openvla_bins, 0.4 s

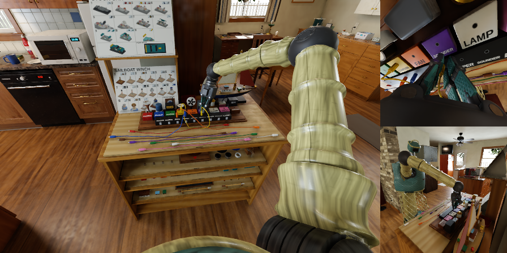R 86 -107 966, -21 89 40, 79 40 -46, 11. Base. Head -29 39. Camera 620, 0 -77 -64

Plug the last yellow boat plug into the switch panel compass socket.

128 128 128 136 132 123 0 128 128 128 128 128
